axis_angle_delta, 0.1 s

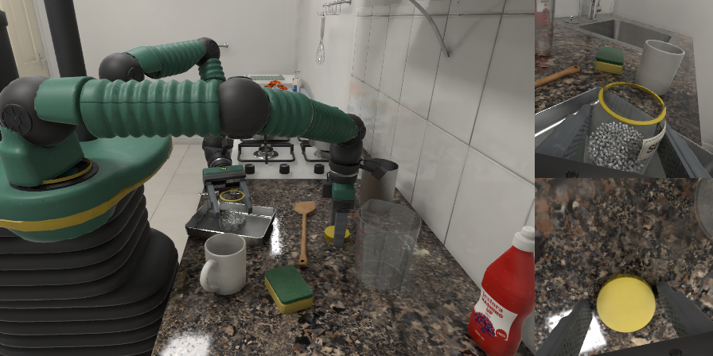R 603 -21 12, 0 -1 -100, -14 -99 1, 76. L 346 26 53, 24 -91 -34, -97 -25 0, 71. Base. Camera 391 -767 496, 5 91 -41, 100 -5 1

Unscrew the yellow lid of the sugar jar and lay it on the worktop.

right position: 0.0 0.0 1.3
left position: 0.0 0.0 0.0; rotation: 0.76 -0.66 -0.01 0.4; gripper: 9.8
base: 0.0 0.0 0.0
